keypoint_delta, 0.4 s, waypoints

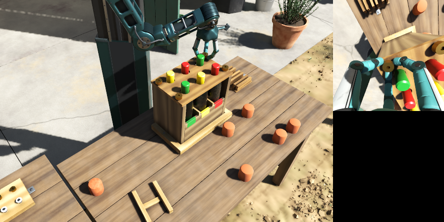R 173 745 1076, 1 100 0, -18 0 -98, 27, tips 0 -22 152, 18 11 152, -19 11 152. Base. Camera 1037, 0 72 70, 100 0 0

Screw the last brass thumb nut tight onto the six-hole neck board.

R500500501505499476493499521t500505498i492496497m507496496 B500500500
